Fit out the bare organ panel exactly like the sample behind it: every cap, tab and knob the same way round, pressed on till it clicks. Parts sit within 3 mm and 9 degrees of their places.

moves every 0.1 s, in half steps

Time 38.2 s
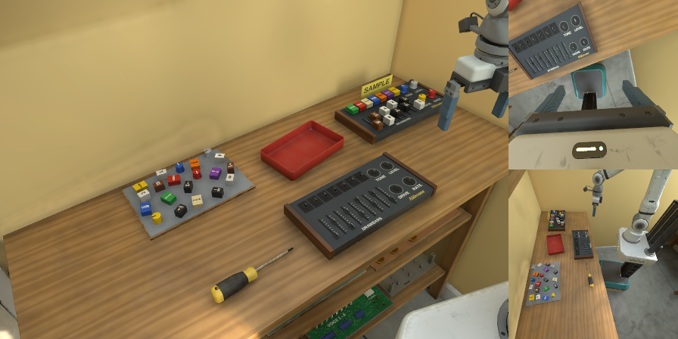C541 R599609404500600500596500529110e603500326

hold
B500500502
B500500506
B500500513
B500500522
B500500531
R498500500 B500500540
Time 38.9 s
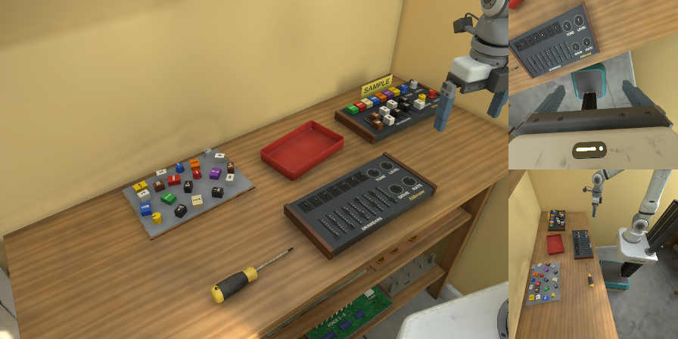C541 R596609404500600500595500532110e602500325

B500501549
B500501557
B501501565
R500500498 B501501572
B501501580
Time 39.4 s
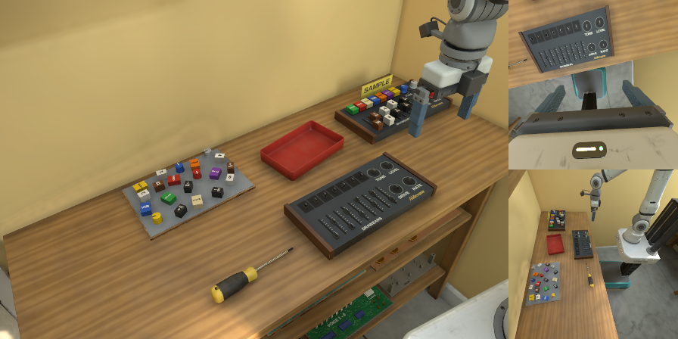C541 R583609402500600500590500543110e599500325

R498500500 B500502587
B500502594
R498500500 B500503600
B500503605
B500504611
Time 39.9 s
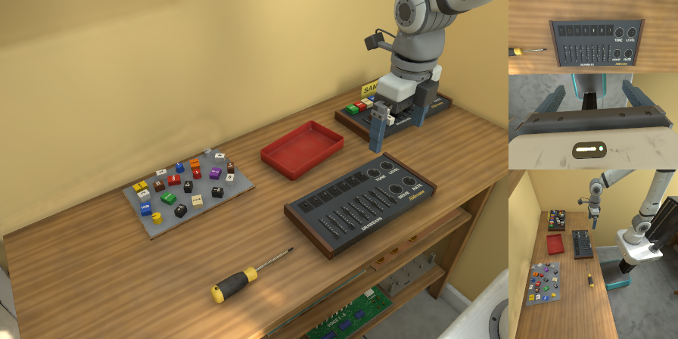C541 R559609393500600500577500564110e594500322

B501506614
R496502499500498500500 B501506617
B500505622
B501508621
B501509621
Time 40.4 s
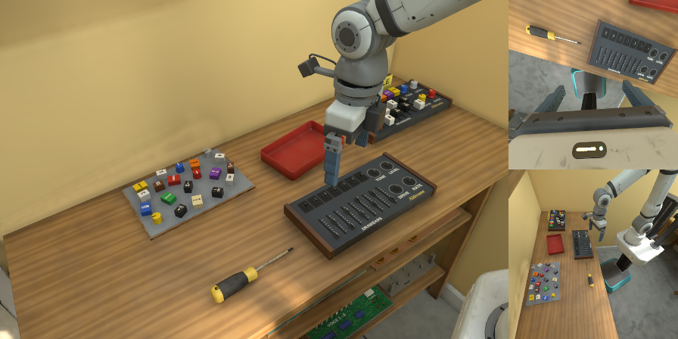C541 R536609377500600500556500583110e586500317

B498506623
B500510624
B503515617
B501511615
B500510618
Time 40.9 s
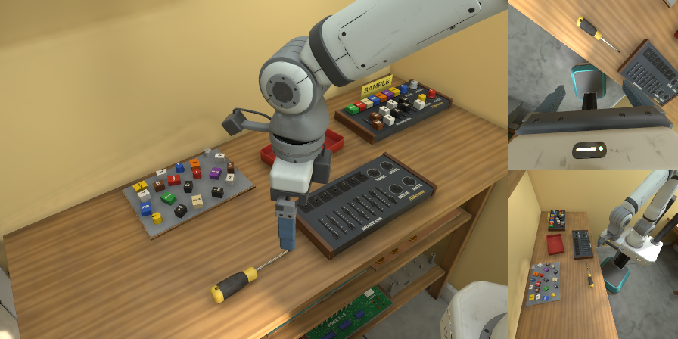C541 R511610345501600500522500598110e583500311

B505516608
B503514599
B501509594
R514494517 B503513593
B504516585
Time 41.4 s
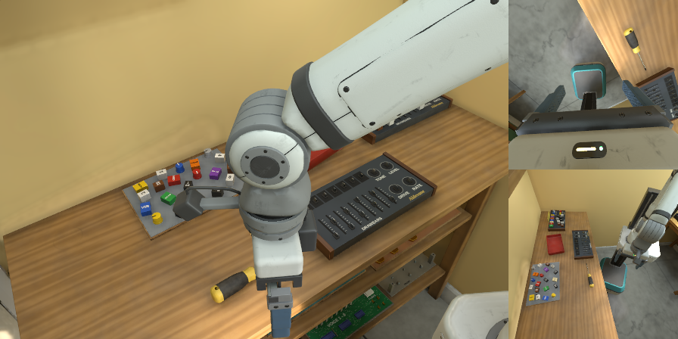C541 R502609312500600499489501599110e579500300

B499511578
B499512584
B501517574
B498515570
B497513569
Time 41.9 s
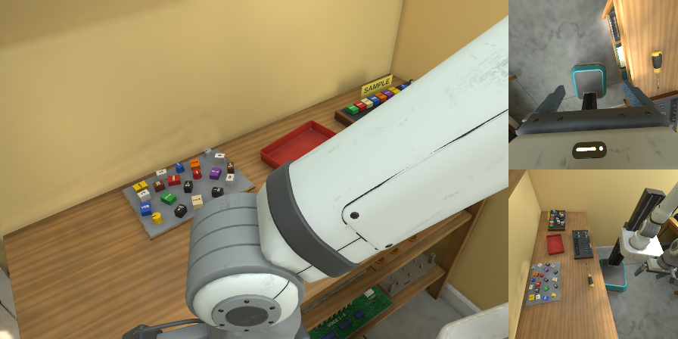C541 R498610286501600501468499595110e578500294

R505496515 B498517563
B497517559
B495516553
B496517550
R500498500500502500500 B497519543
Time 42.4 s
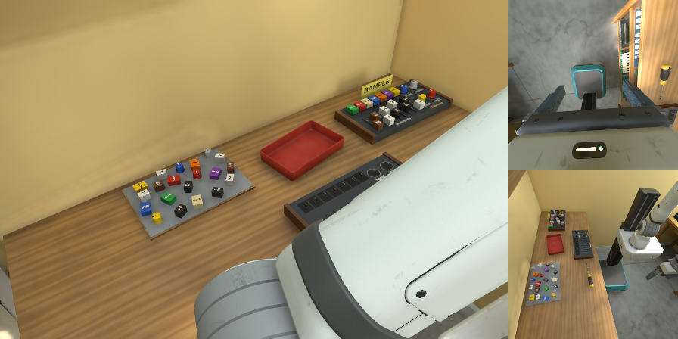C541 R502609272500600500453500588110e578500290

B497518536
B497518530
R501500506 B498519521
hold
B505519509
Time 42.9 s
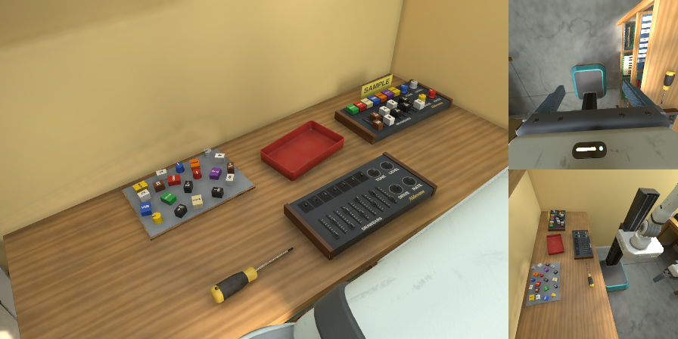C541 R504610263500600501447500585110e579500288

B517519505
R500500498 B530519496
B538516483
B541515481
R501498504 B540514481
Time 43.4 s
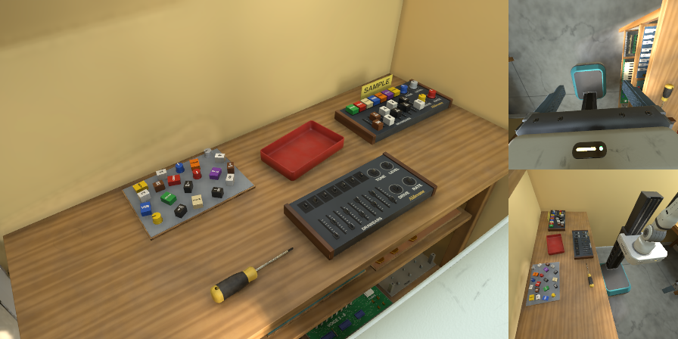C541 R495610252500600500443500582110e567500279

R502498500 B534514481
B524514481
hold
B504514477
B501513477
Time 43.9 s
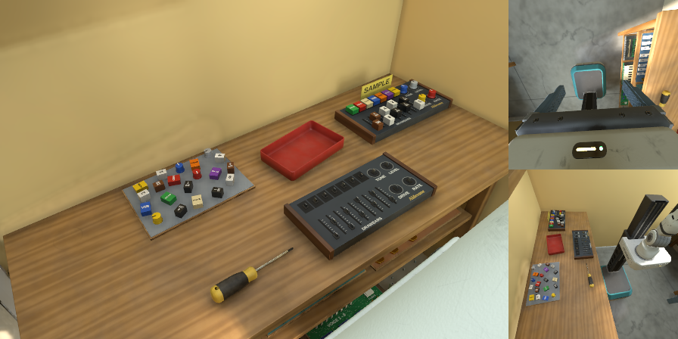C541 R485609247500600500445500584110e559500273

B502513475
B503513467
B504513458
B504512446
R498500502 B505512436
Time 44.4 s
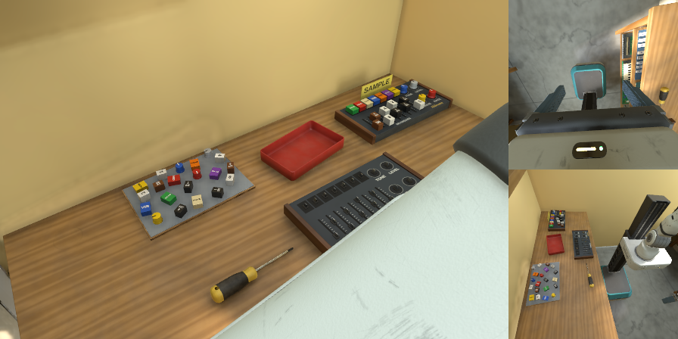C541 R481609253500600500451500587110e557500274

B506511427
B507511417
R498502502 B508511407
B508510399
B509509391
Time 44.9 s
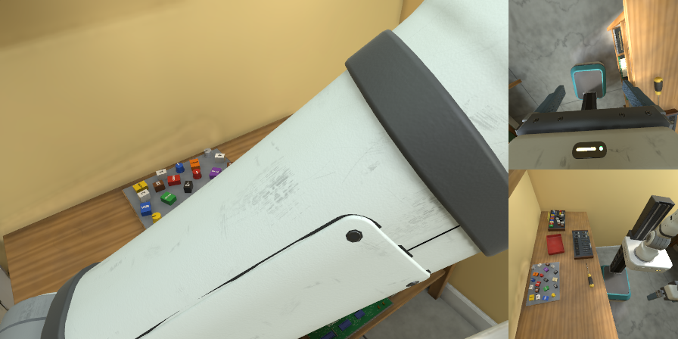C541 R474609271500600500467500594110e553500278

R498500500500502500500 B509509383
B509508377
B509507373
B510505371
R500500502 B510504367
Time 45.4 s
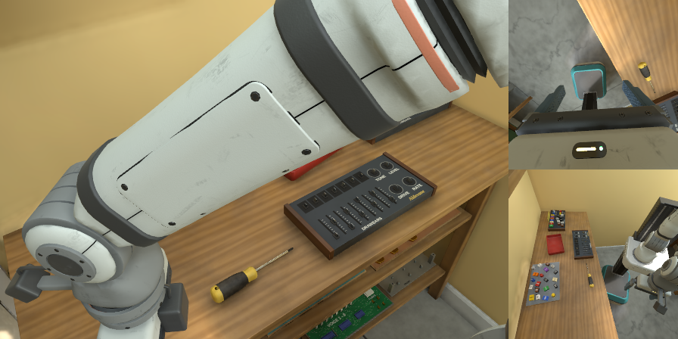C541 R470609298500600500495500600110e548500284

B510503364
B510502362
B511499362
B512498363
R497502505 B509500364
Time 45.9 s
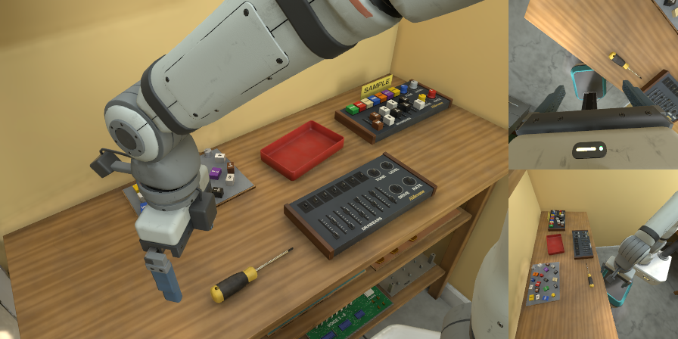C541 R474609329500600500524500597110e544500293

B510496373
B513491386
B512494390
B510495393
B512490405
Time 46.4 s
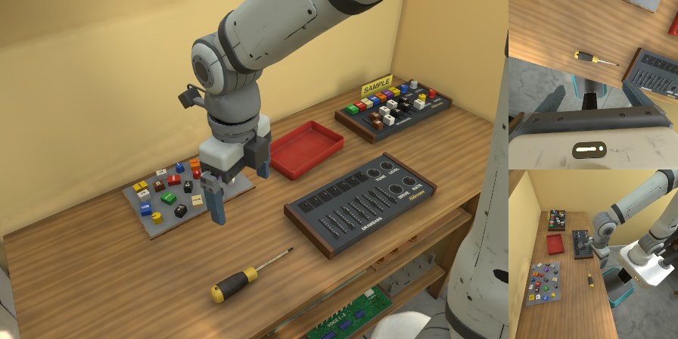C541 R493609359500600500558500582110e544500301

R498504511 B511489413
B506493421
B507490429
B507486443
R501506514 B504488450
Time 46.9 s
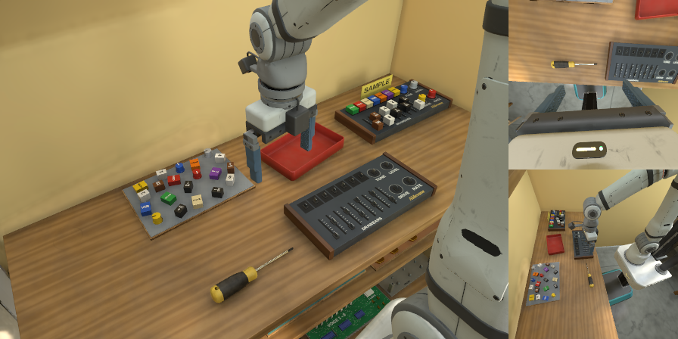C541 R509610381500600499576500566110e545500309

B502488453
R498496492502498500500 B503485462
B501485468
B500486474
R498496490 B499485481
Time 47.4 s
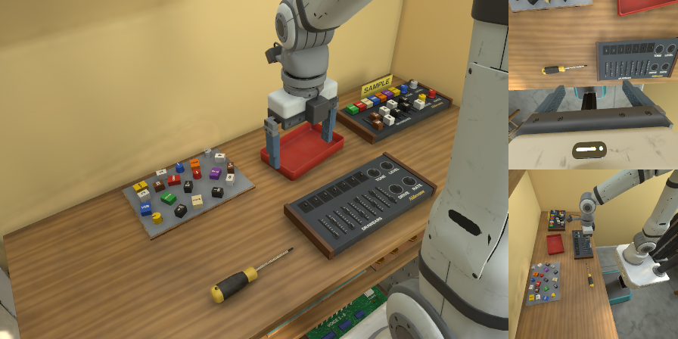C541 R517609386501600500582500557110e546500312

hold
R498502502
hold
hold
hold
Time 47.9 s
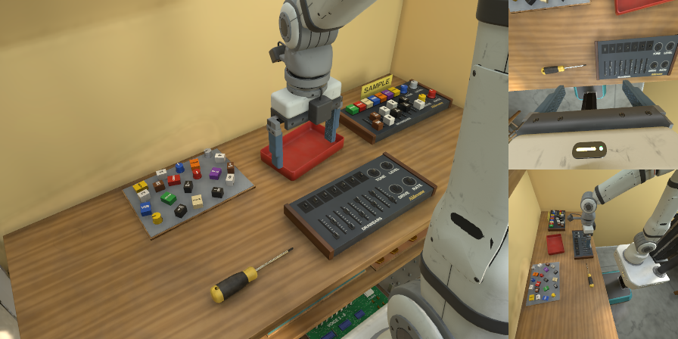C541 R518609386501600500583500556110e546500312

hold
hold
hold
hold
hold
R491506504500504500460 B500500500
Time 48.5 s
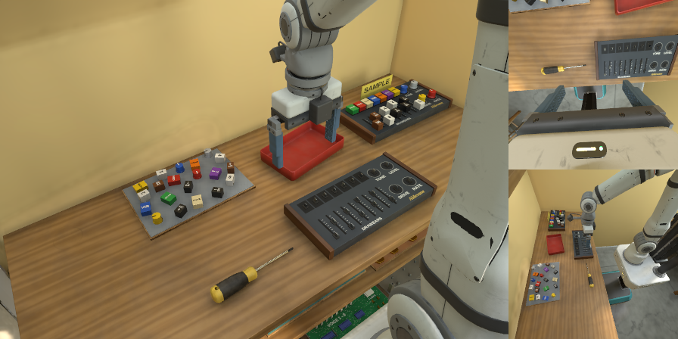C541 R519609386501600500583500556110e546500312

R475514509500510500460
R446532522500522500460
R419548534500534500460
R400562540500544500460
R393566544500546502460
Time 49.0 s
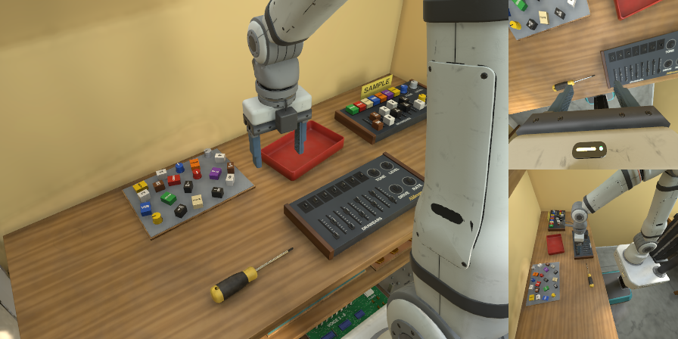C541 R504618392501600500593499537072e538503325

R391566544500548502468
R389566545500548502500
R389566545500548502500
R389566545500546502500
R391566544500546502500
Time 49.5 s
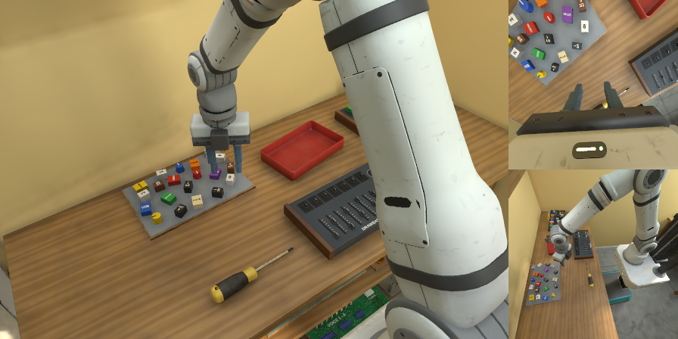C541 R477635403501600499600499497040e519516345

R389566545500548502500
R389566545500548502500
R391564544500546502500
R400560540502542502500
R412552536502538502500
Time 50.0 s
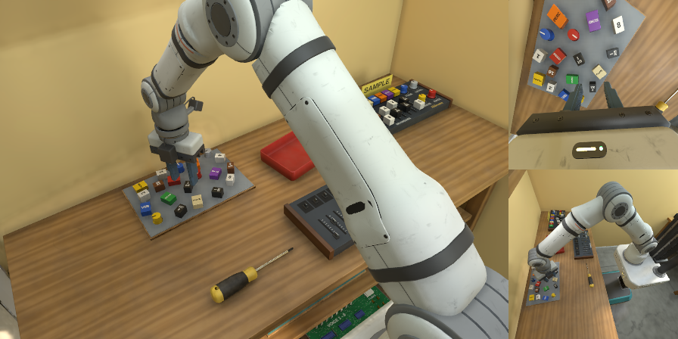C541 R450652414500600499591499459040e500536358

R432538527500530502500
R455526520500520502500
R476514511500510502500
R489506505500504500500
R496500501500502500500
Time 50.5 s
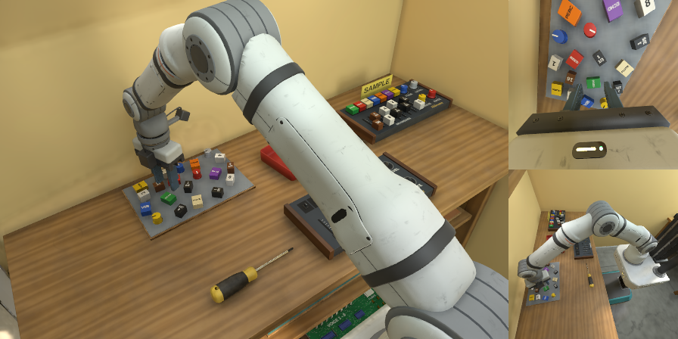C541 R440658418500600500583500445040e493547362

hold
hold
hold
hold
R496510493500498500500
R495522487500496500500
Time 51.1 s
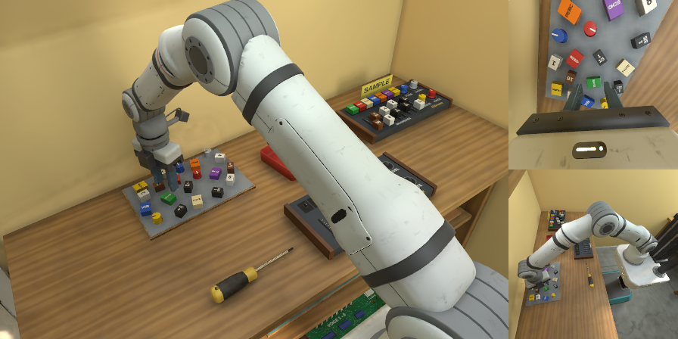C541 R439659418500600500583500445040e493547362

R495534487500496500500
R497534495
R500532500
R500530502
R500522502
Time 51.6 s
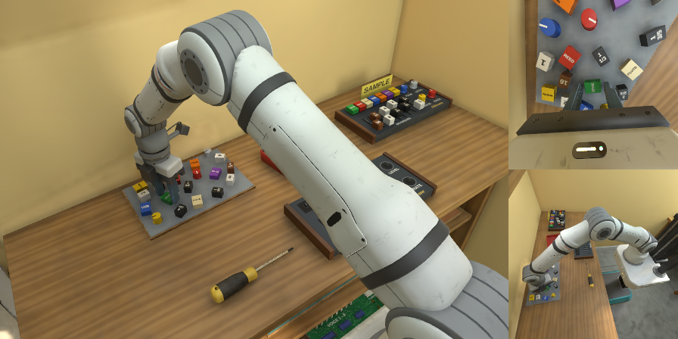C541 R439668416500600500584500446040e490551363

R500514500
R500506500
hold
R500500500
R502500500500500500460
hold
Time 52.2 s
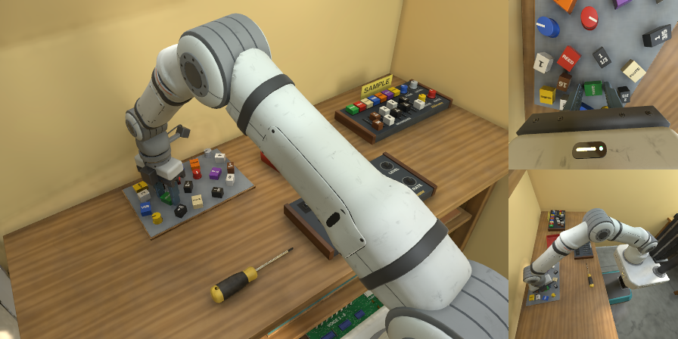C541 R439669416500600500584500446040e490552363

hold
hold
hold
hold
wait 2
R500486498
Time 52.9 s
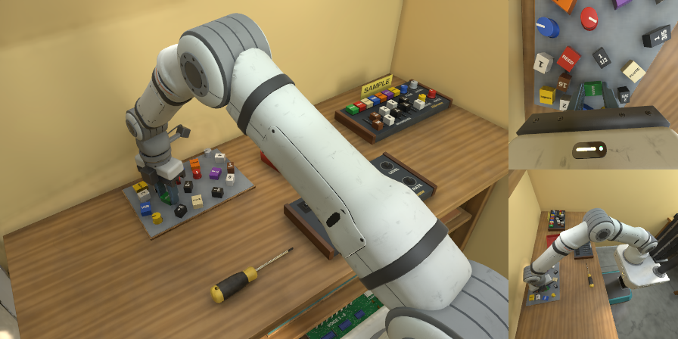C541 R439669416500600500584500446031e490552363

R502472498500498500500
R510448498500490500500
R526438496500476500500
R559446491500448500500
R591466484500418500500
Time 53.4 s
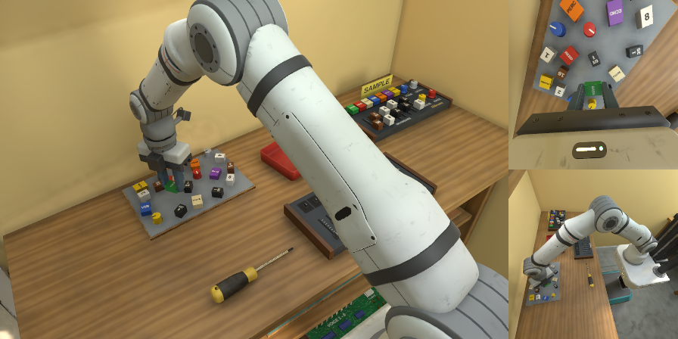C541 R446658415500600500595500469031e495543360

R611484482500398500500
R617494482502390498500
R619500482502388498500
R619502482500388498500
R621500482500388498500
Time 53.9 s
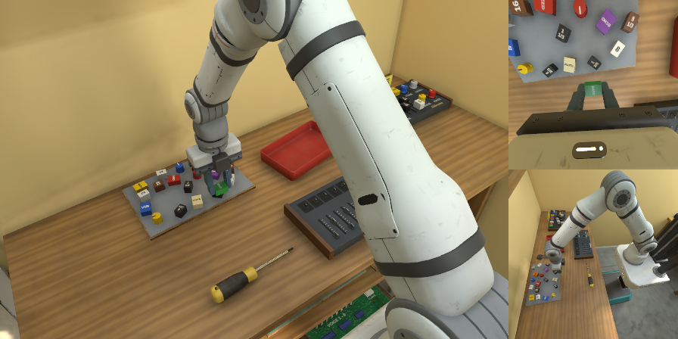C541 R475656410500600500581500558031e510529358

R621500482500386500500
R618500480502386500500
R618500480502388498500
R619500482502388498500
R615500483500392498500
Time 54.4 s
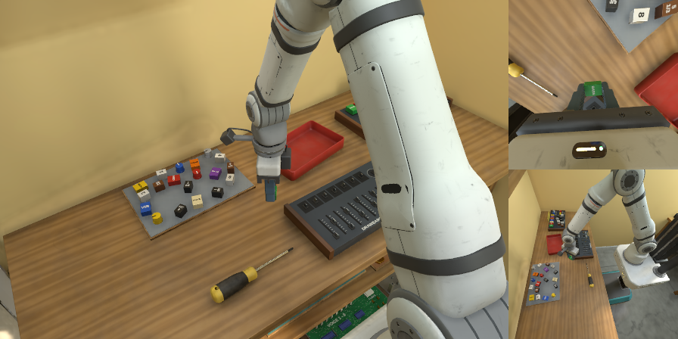C541 R505656405500600500498500600031e525521356

R603500483500402498500
R585500485500418498500
R559500491500442498500
R538500496500462500500
R518500498500480500500
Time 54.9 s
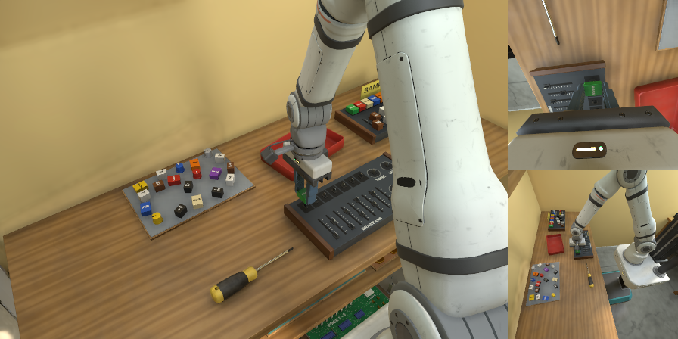C541 R522656403500600500446500584031e535518355

hold
hold
R500500500
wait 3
R498506500
R498512498
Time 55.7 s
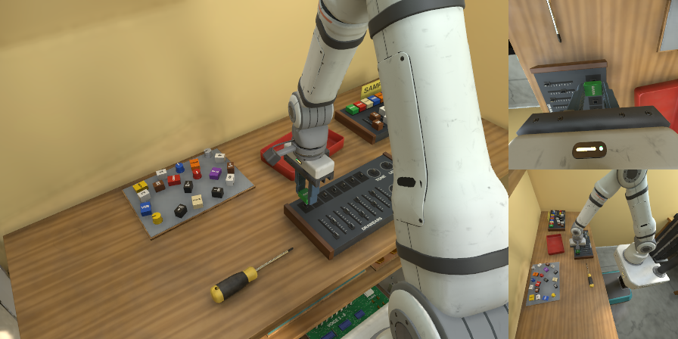C541 R522657403500600500445500583031e536518356

R498518498
R500518500
R500518500
R500514500
R500510500
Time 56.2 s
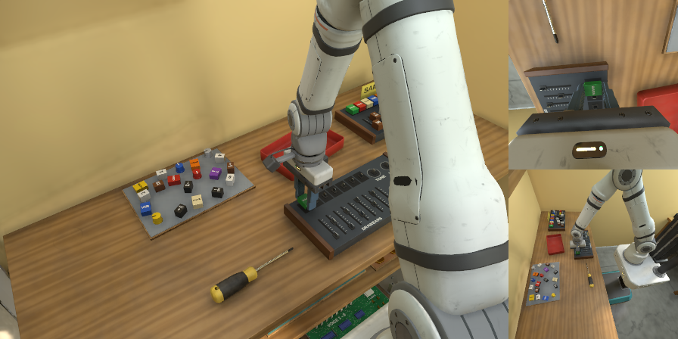C541 R522661403500600500445500583031e535520359

R500508500
hold
hold
R500500500
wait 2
R500506500
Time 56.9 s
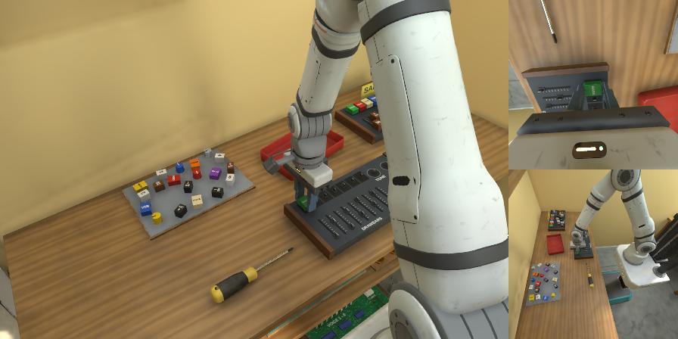C541 R522662403500600500445500583031e534521360

R500514500
R500522500
R500530500
R500532500500500500500
hold
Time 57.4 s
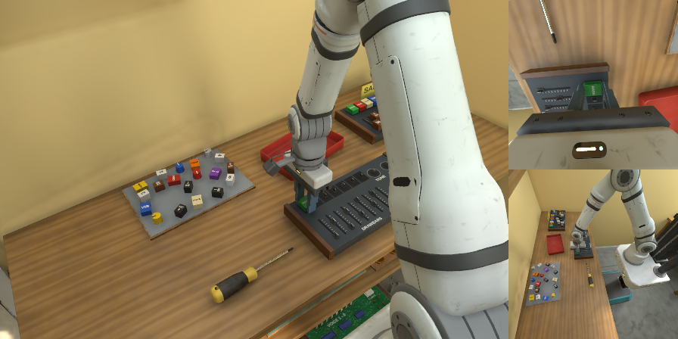C541 R522663402500600500445500583031e534522361

R500518500
R500506500
R500504500
hold
hold
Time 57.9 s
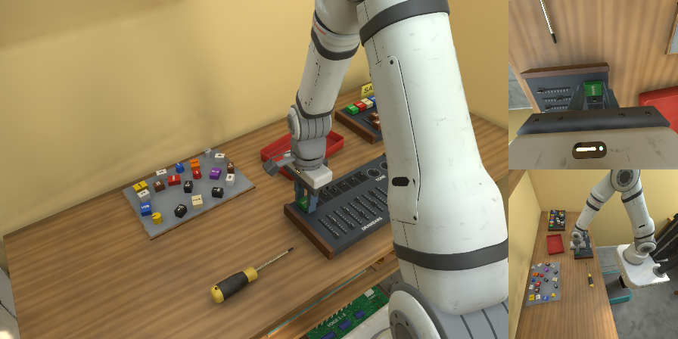C541 R522663402500600500445500583031e534521360

R500504500500500500510
R500504500500500500508
hold
hold
hold
hold
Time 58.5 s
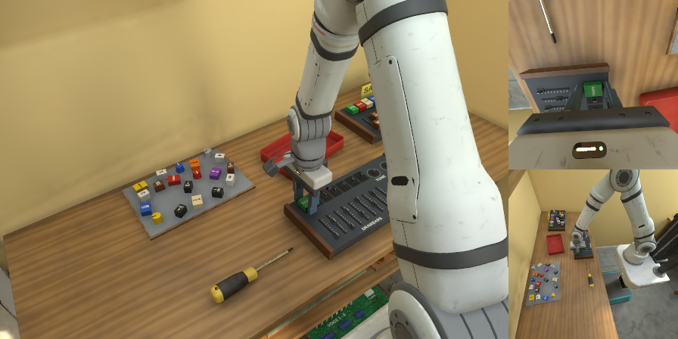C541 R522663402500600500445500583039e534522360

R500490500
R500478500
R496472501
R489474505500504500491
R460484521498514502500
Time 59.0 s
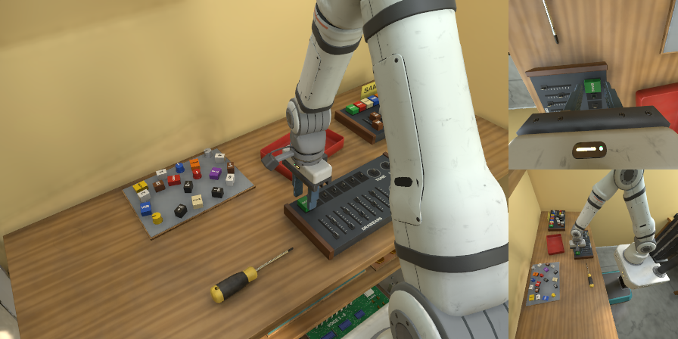C541 R521659403500600500446500584039e534519357

R430492536498526502500
R404500550498534502500
R390500557499540504500
R384500558499542506500
R382498559499542506500
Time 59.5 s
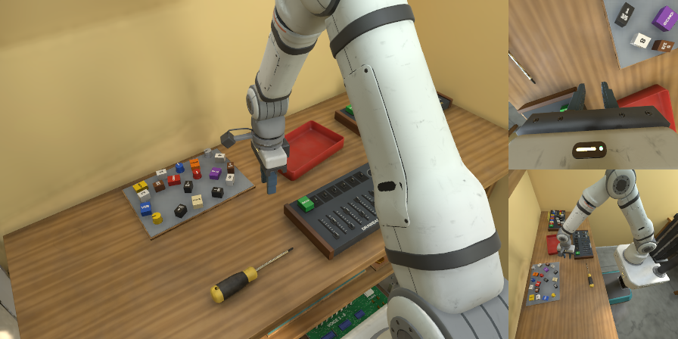C541 R498658415497600499472500596030e524526362

R382498561499542504500
R382498561499542506500
R384500560499542506500
R384502560501542506500
R384508560501542506500
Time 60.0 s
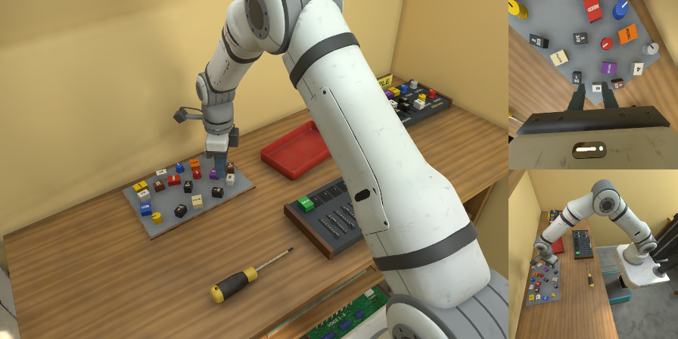C541 R472658429494600500505500600030e510539368

R384514560501540506500
R396516556501538504500
R408516549501534504500
R430512536503526503500
R453508527503518503500
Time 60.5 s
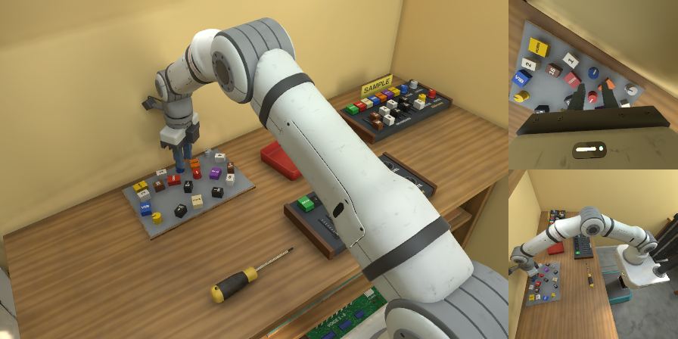C541 R444662443491600503538500592030e498559374

R474504514
R489502506500504502500
hold
hold
hold
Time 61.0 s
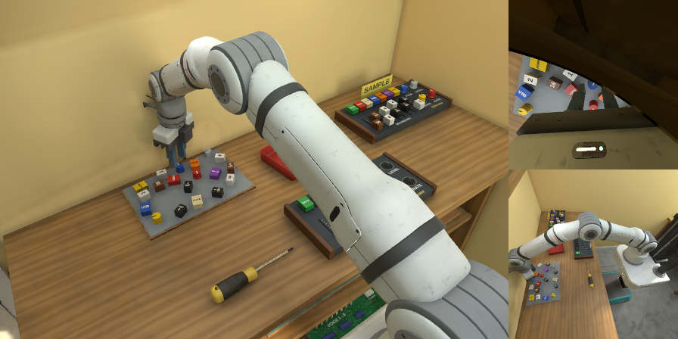C541 R441663445491599504542500591030e496563375

R500510498
R500520498500498500500
R500528498
R500528500
R500522500
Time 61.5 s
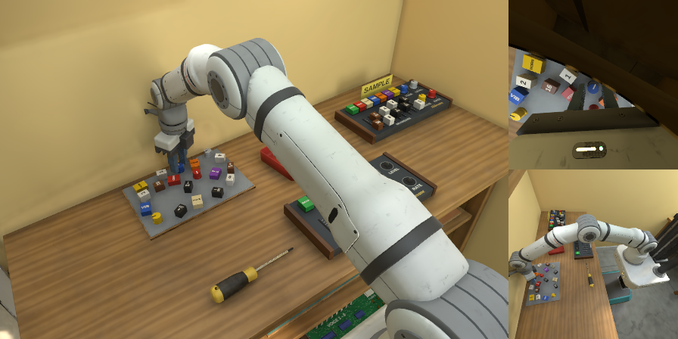C541 R441668445491599504541500591030e496565375

R500514500
hold
hold
R500500498500500500470
hold
R500500500
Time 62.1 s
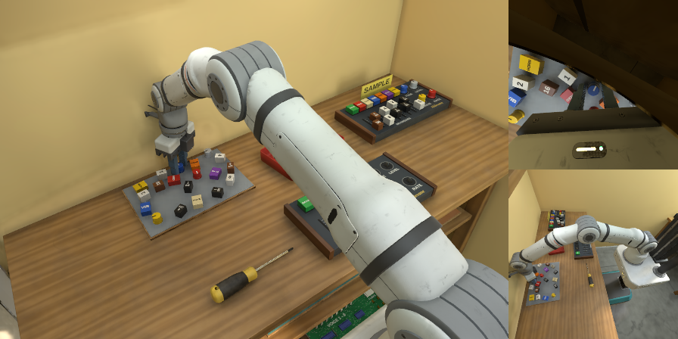C541 R441669445491599504541500591030e495566376

hold
hold
hold
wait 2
R500488498
R502472500
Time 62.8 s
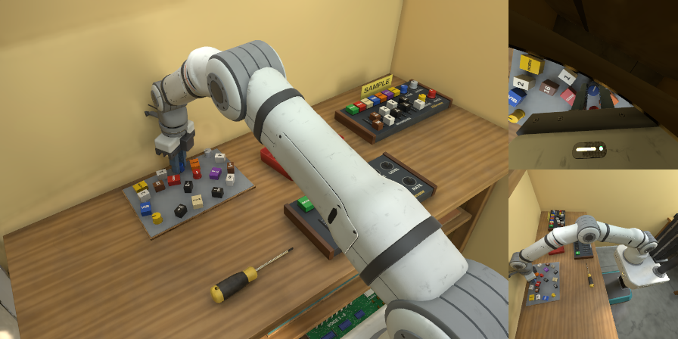C541 R441668445490599504541500591020e496566376

R512450497
R530438496
R562446493
R594466490500502500500
R618486488
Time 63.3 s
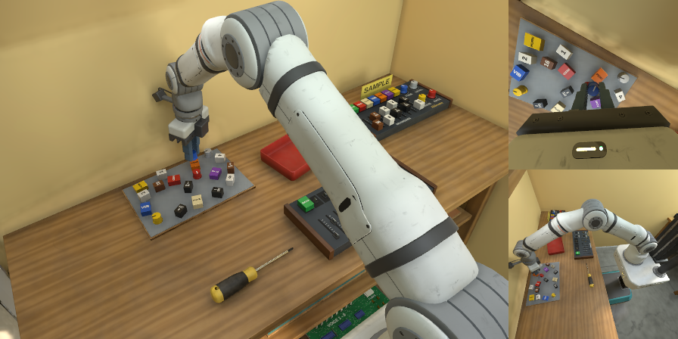C541 R452657443490599505542500591020e503552373

R624496487
R626500485500502498500
R626502485
R626500485
R626500487500502500500
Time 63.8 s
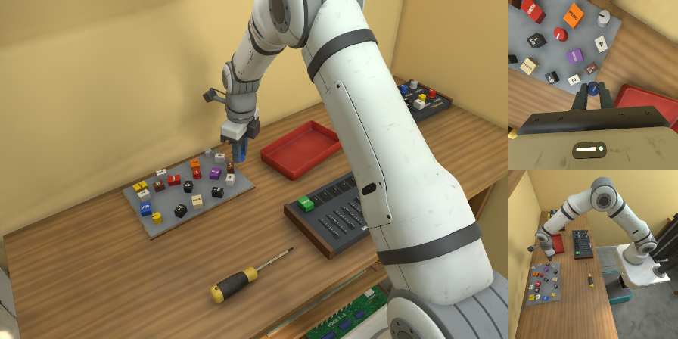C541 R486657439490599505543500590020e519538372

R626500487
R626500487
R626500487500502498500
R626500487
R626500485
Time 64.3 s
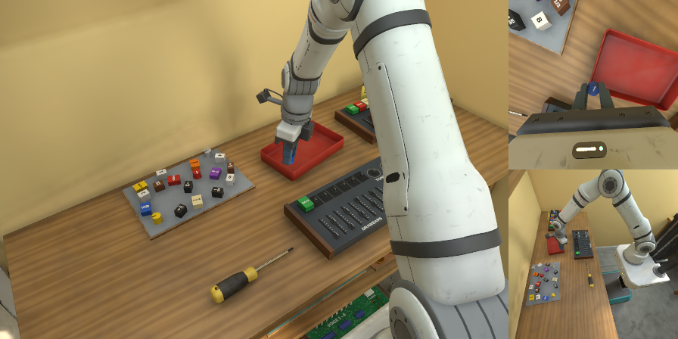C541 R517657436490599505544500590020e535530370

R626500485500502500500
R628500484
R626500487
R624498487500502498500
R620500488
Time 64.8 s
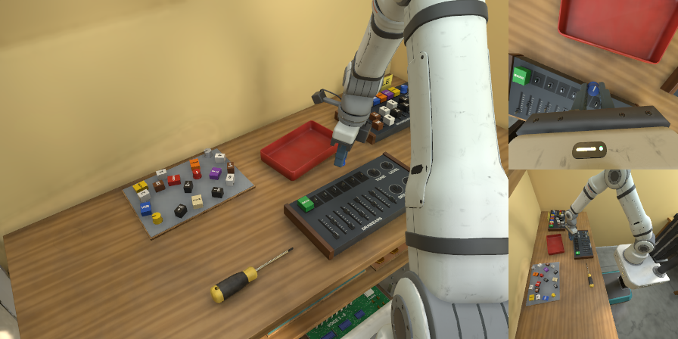C541 R549657432490599505546500589020e552527369

R608500488
R590500490
R564500492
R540500495
R520500498
